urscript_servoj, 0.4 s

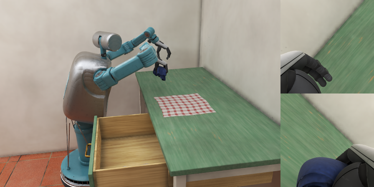R joints 142 25 -98 112 81 -87 94, 560 -69 912, -1 0 -100, 99 -15 -1, 4, tips 16 34 123, 21 53 125, 5 54 124. L joints 121 37 -66 91 74 -91 37, 651 168 972, 0 0 -100, -97 25 0, 46, tips 15 -16 124, 21 -77 125, 4 -77 125. Torso joints 82. Base. Camera 72 -1677 1451, 19 91 -37, 97 -22 -4
servoj([2.4848, 0.4395, -1.7089, 1.9525, 1.4153, -1.5263, 1.6469]) # right
rq_move(244) # right
set_thumb([0.016, 0.034, 0.123]) # right
set_index([0.021, 0.053, 0.125]) # right
set_middle([0.005, 0.054, 0.124]) # right
servoj([2.1041, 0.6410, -1.1438, 1.5951, 1.2980, -1.5837, 0.6514]) # left
rq_move(133) # left
set_thumb([0.015, -0.016, 0.124]) # left
set_index([0.021, -0.077, 0.125]) # left
set_middle([0.004, -0.077, 0.125]) # left
set_torso([0.082])
set_base([0.000, 0.000, 0.0000])

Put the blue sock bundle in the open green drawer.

rq_move(255) # right
set_thumb([0.017, 0.049, 0.118]) # right
set_index([0.020, 0.042, 0.121]) # right
set_middle([0.005, 0.050, 0.123]) # right
set_base([0.002, 0.006, -0.0345])
